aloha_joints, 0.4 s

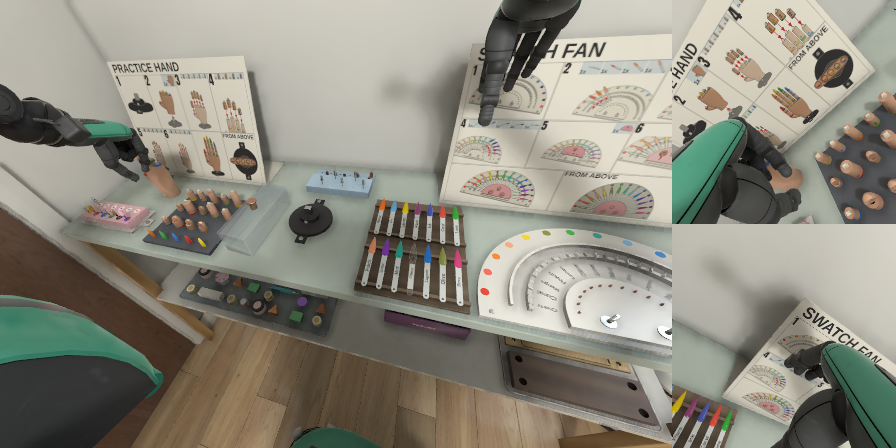R joints 111 17 -69 83 -120 97 -121, 601 4 257, 0 0 -100, 100 0 0, 96, tips 15 -12 123, 21 106 124, 4 106 125, -13 107 122, -28 104 102. L joints 49 128 -54 104 114 -31 -11, 409 624 148, 6 20 -98, -99 -13 -9, 5, tips 15 -33 124, 16 -61 125, 7 -44 74, -9 -40 66, -21 -39 59. Torso joints 162. Camera 181 37 404, 61 35 -71, 40 -91 -10
[0.862, 2.235, -0.934, 1.816, 1.997, -0.534, -0.197, 0.05, 0.015, -0.033, 0.124, 0.016, -0.061, 0.125, 0.007, -0.044, 0.074, -0.009, -0.040, 0.066, -0.021, -0.039, 0.059, 1.933, 0.292, -1.204, 1.448, -2.089, 1.691, -2.110, 1.00, 0.015, -0.012, 0.123, 0.021, 0.106, 0.124, 0.004, 0.106, 0.125, -0.013, 0.107, 0.122, -0.028, 0.104, 0.102, 0.162]

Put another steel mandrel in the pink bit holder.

[0.835, 2.189, -0.791, 1.981, 1.937, -0.551, -0.168, 0.05, 0.015, -0.033, 0.124, 0.016, -0.061, 0.125, 0.006, -0.044, 0.074, -0.010, -0.040, 0.066, -0.021, -0.039, 0.059, 1.933, 0.292, -1.204, 1.448, -2.089, 1.691, -2.110, 1.00, 0.015, -0.012, 0.123, 0.021, 0.106, 0.124, 0.004, 0.106, 0.125, -0.013, 0.107, 0.122, -0.028, 0.104, 0.102, 0.162]
